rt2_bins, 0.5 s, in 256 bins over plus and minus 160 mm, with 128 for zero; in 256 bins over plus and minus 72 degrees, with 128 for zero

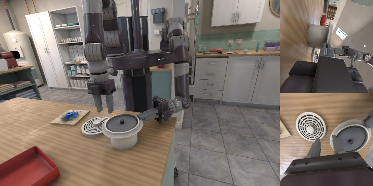R 405 -316 114, 0 -1 -100, 59 81 -1, 40. L 471 -184 72, 18 -98 -2, 1 -2 100, 4. Base. Camera 940 -335 374, -89 29 -36, 33 94 -7

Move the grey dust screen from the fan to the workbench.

0 182 165 129 128 128 70 147 128 128 128 128 128 128 254 128 128 128
